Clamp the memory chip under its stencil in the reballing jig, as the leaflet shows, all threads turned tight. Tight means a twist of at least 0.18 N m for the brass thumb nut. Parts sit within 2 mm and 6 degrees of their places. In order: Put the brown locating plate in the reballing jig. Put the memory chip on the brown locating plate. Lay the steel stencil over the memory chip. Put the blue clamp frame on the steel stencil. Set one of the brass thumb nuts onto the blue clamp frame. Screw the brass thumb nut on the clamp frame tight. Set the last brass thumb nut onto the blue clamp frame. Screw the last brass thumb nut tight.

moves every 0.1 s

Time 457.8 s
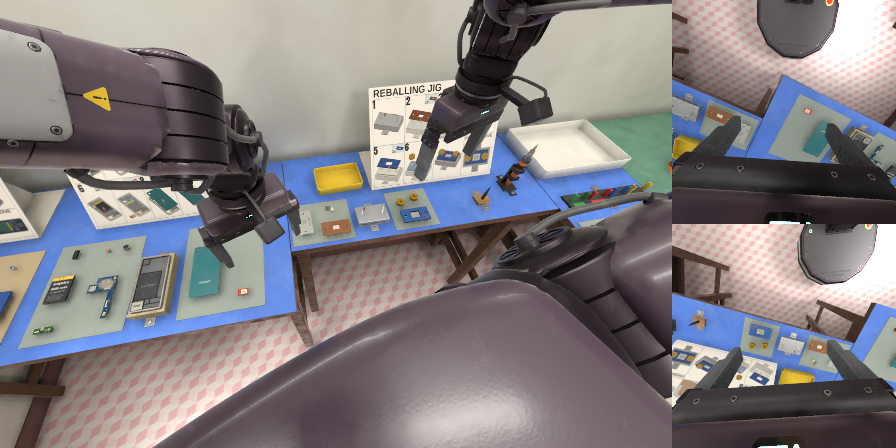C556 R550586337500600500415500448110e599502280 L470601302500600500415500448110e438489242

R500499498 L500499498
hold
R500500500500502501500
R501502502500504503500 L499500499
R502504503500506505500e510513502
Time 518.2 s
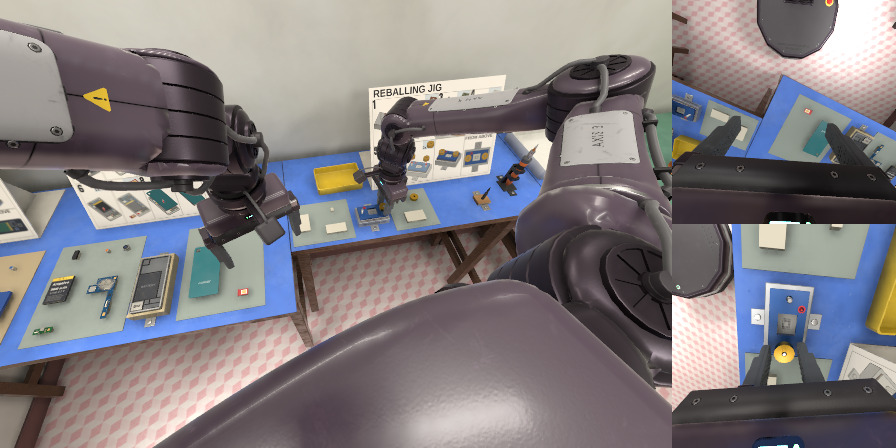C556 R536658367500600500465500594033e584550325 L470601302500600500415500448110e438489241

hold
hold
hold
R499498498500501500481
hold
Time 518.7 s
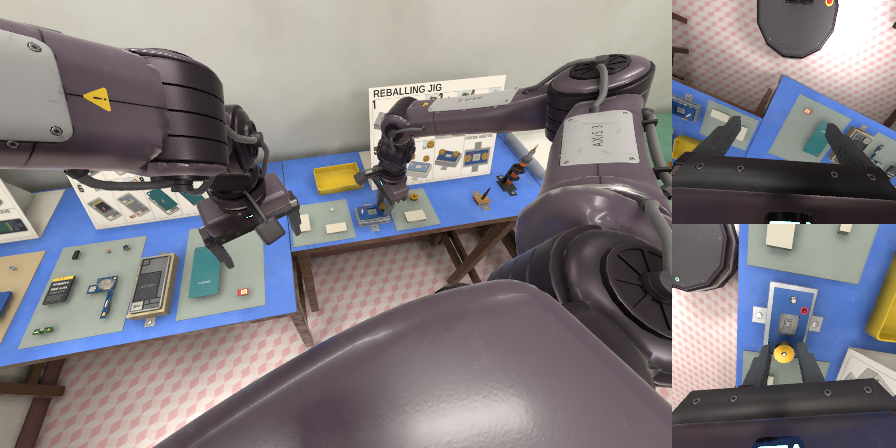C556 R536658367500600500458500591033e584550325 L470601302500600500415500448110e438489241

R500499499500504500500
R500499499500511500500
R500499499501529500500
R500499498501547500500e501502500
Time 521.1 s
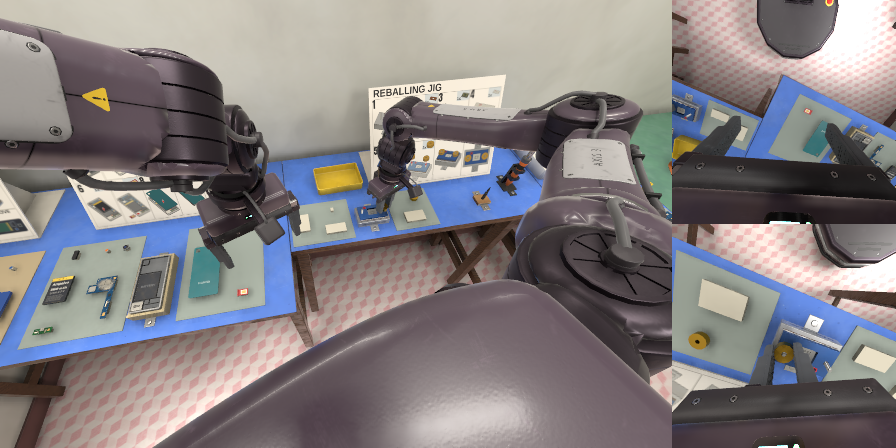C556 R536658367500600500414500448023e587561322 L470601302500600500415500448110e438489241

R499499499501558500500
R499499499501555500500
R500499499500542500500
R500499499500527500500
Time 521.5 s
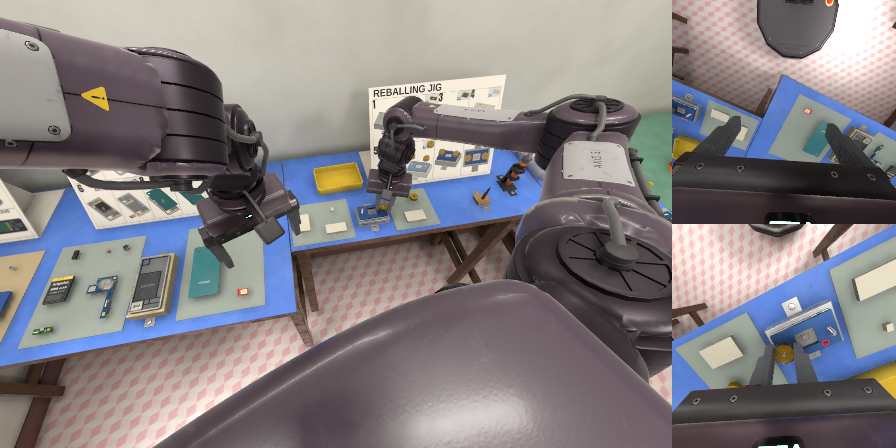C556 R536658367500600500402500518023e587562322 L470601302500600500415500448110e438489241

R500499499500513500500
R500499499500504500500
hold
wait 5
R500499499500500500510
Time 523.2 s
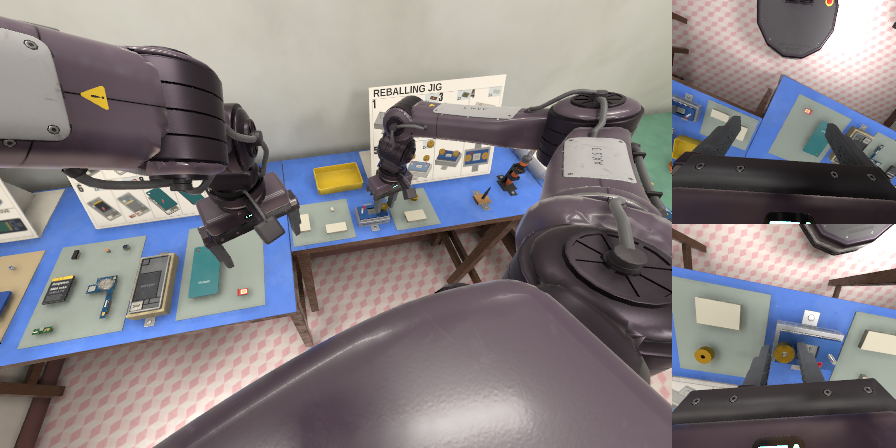C556 R536657367500600500410500456033e587560323 L470601302500600500415500448110e438489241

R500499499500446500500
R500499499500446500500
R499499499500446500500e496495503
R499499498500447500500
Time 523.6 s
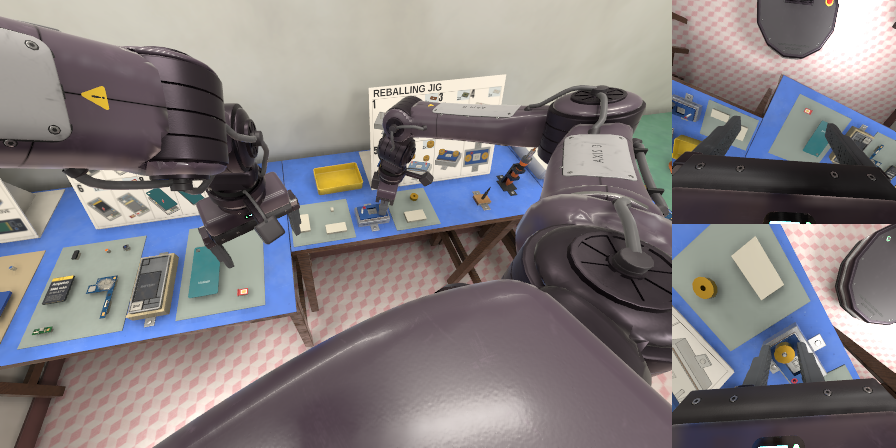C556 R536658368500600500481500402033e587559323 L470601302500600500415500448110e438489241

R499498499500447500500
R500499498500446500500
R501499498500446500500
R501499499500446500500e497495502
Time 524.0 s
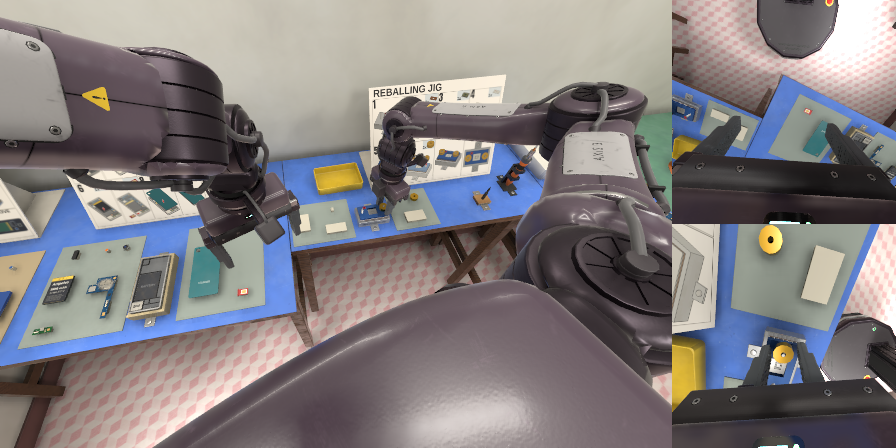C556 R536658367500600500558500419033e587557323 L470601302500600500415500448110e438489241

R499498499500446500500
R499499499500447500500
R500499498500447500500
R500499499500446500500
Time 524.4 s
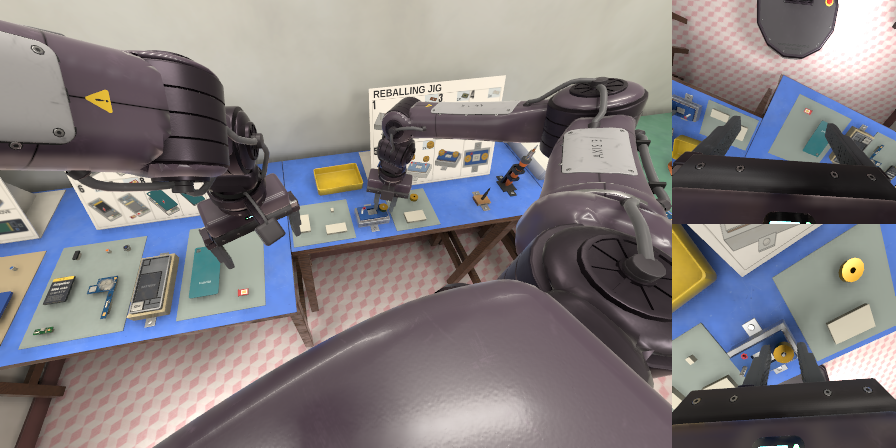C556 R536658367500600500599500486033e586556324 L470601302500600500415500448110e438489241

R500499498500446500500e497494502
R499499499500446501500
R499498499500447500500
R500499499500447500500
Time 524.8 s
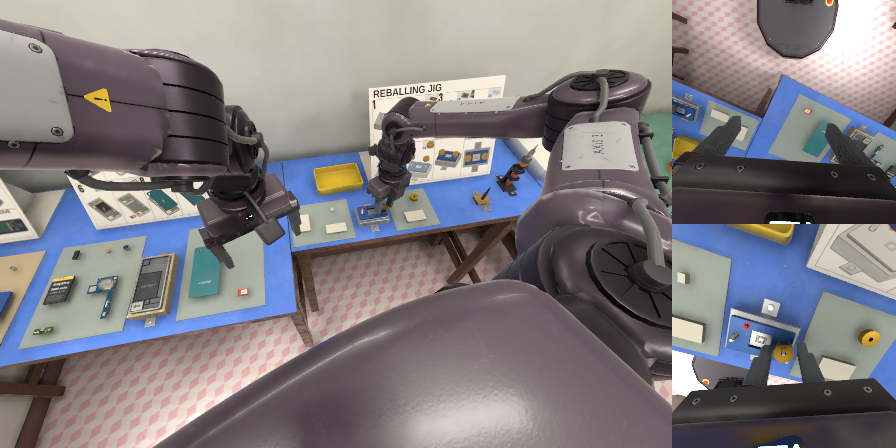C556 R536658368500600500578500563033e585554324 L470601302500600500415500448110e438489241

R500499499500448500500
R500499498500460500500e496494503
R500498499500475500500
R500499499500488500500
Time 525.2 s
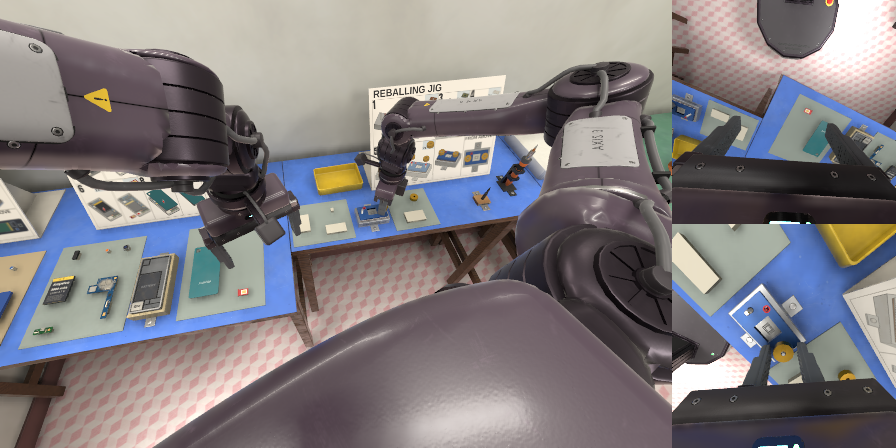C556 R536658368500600500536500593033e585552325 L470601302500600500415500448110e438489241

R500499498500496500500
R500499498
hold
R500499499500501500479
hold
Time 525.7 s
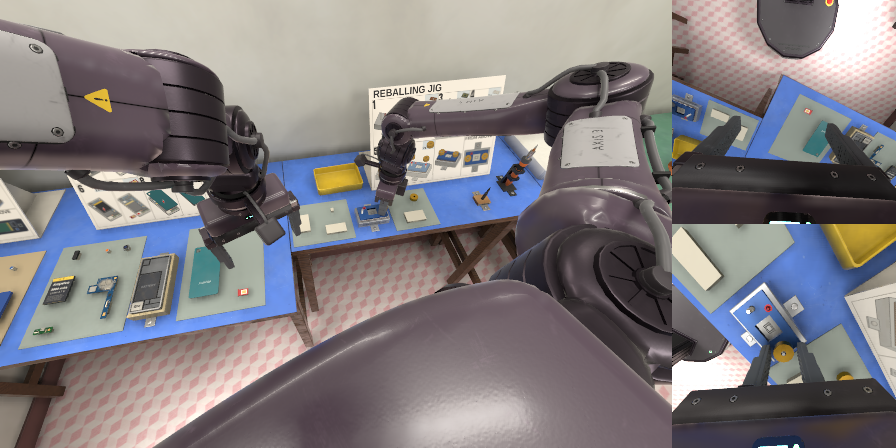C556 R536658367500600500535500594033e585552325 L470601302500600500415500448110e438489241

R499499499500501500500
R499499498500504500500
R500499498500510500500
R500499499500528500500
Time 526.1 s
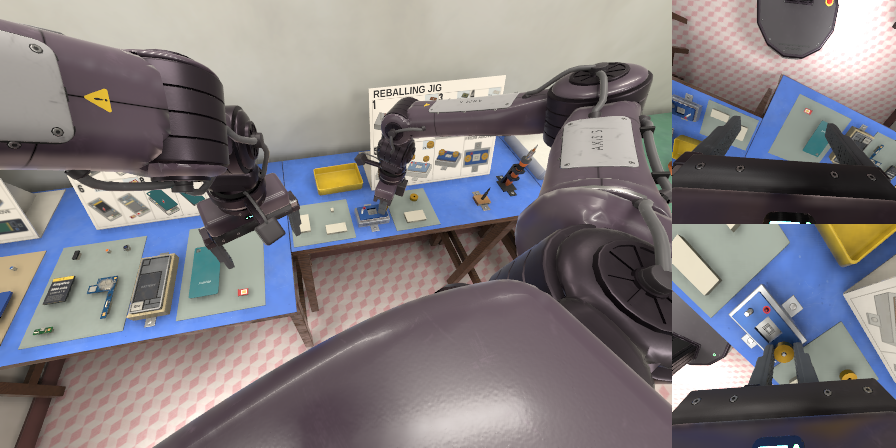C556 R536658367500600500542500591024e585552325 L470601302500600500415500448110e438489241

R500499499501546500500
R500499499501553500500
R500499499500554500500
R500499499500555500500
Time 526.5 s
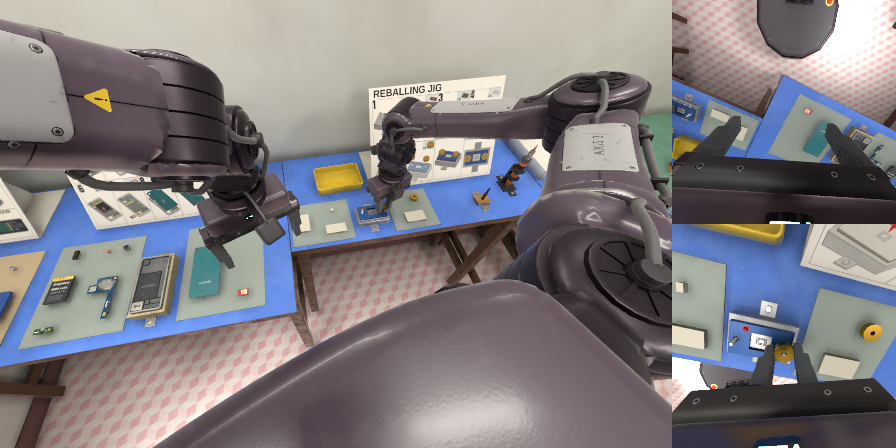C556 R536658368500600500592500538023e586555324 L470601302500600500415500448110e438489241

R500499499500556500500e498503502
R500499499500556500500
R500499499500555499500
R500499499500555499500
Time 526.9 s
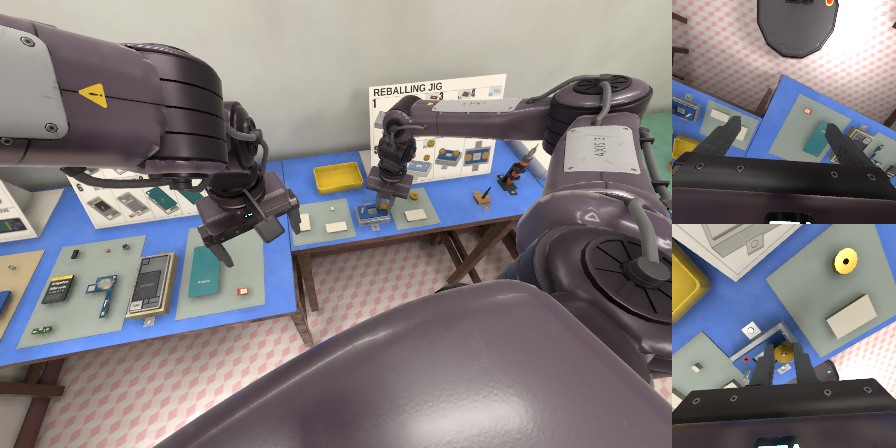C556 R536657368500600500594500466023e586555324 L470600302500600500415500448110e438489241

R500499499500555500500
R500499499500555500500e498502501
R500499499500555499500
R500499499500556499500
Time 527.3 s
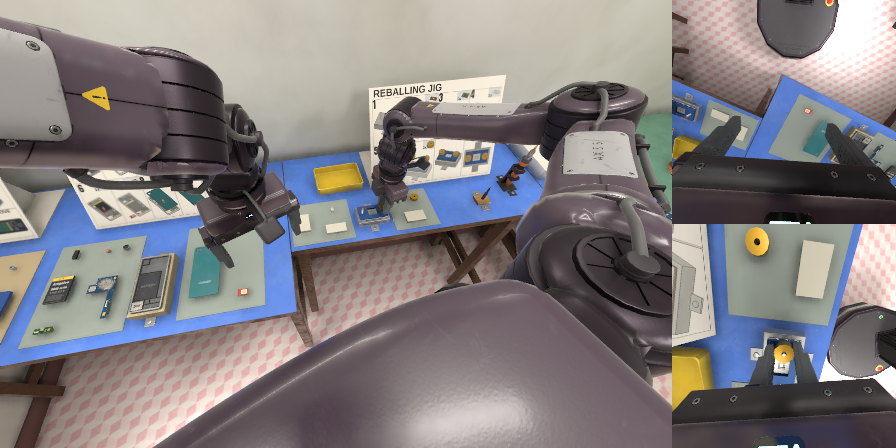C556 R536658368500600500528500404023e587557323 L470601302500600500415500448110e438489241

R500499499500553500500
R500499499500541500500
R500499499500526500500
R500499499500513500500
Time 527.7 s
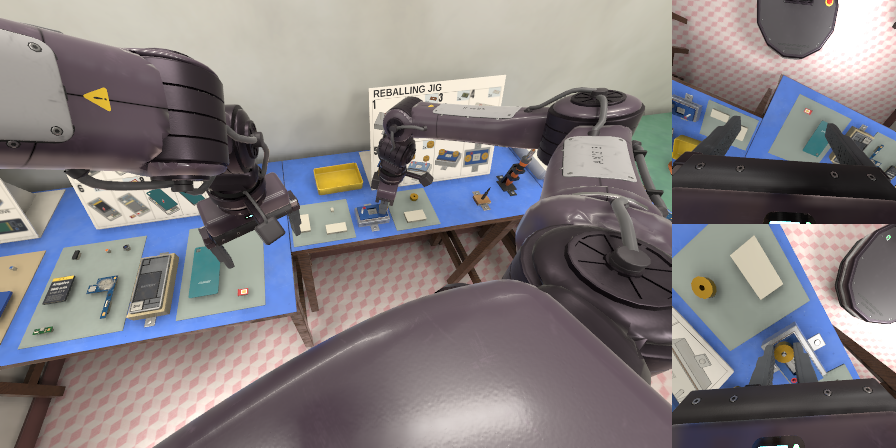C556 R536658368500600500467500405023e587559323 L470601302500600500415500448110e438489241

hold
hold
R500499499500513500500
R500499499500526500500
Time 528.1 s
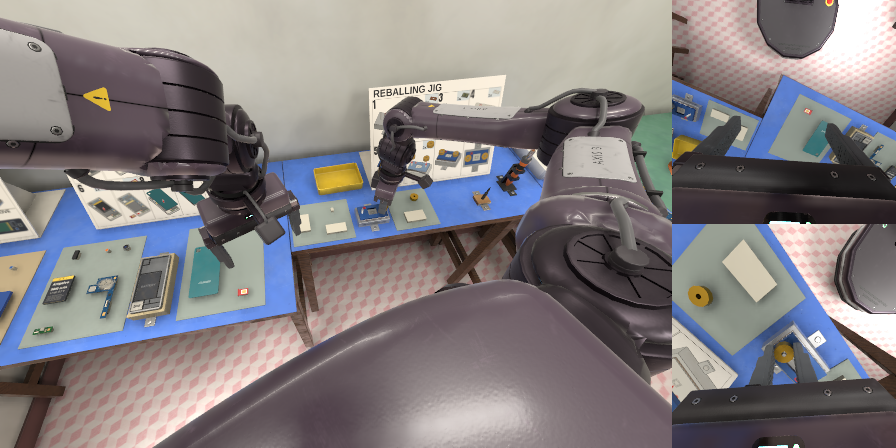C556 R536658368500600500461500408023e587560323 L470601302500600500415500448110e438489241

R500499499500530500500e497501502
R500499499500530499500
R500499499500527499500
R500499499500521500500
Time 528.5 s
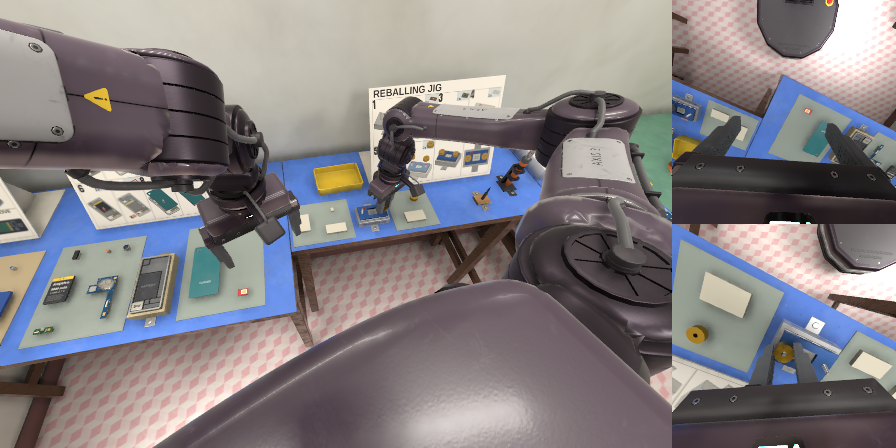C556 R536658368500600500423500437023e587560323 L470601302500600500415500448110e438489241

R500499499501513500500
hold
hold
R500499498500501500510
hold
